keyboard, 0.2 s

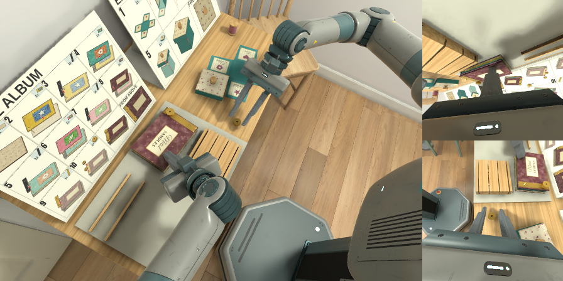R 177 688 406, -35 81 -47, -80 0 60, 37. L -24 682 263, -41 70 59, -82 0 -57, 0. Base. Camera 732, 12 90 42, 99 -13 0

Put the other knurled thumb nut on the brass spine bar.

R> r2 i6 l5
